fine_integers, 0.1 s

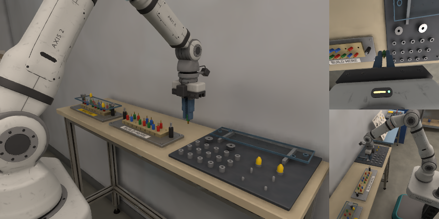R 581 55 112, 0 -1 -100, 14 -99 1, 11. Base. Camera 48 -515 373, 58 76 -29, 80 -61 -1
58144,5523,11170,31256,2273,31,1062,0,0,0

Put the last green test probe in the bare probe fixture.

57389,10907,11046,31312,2284,30,0,10,0,0
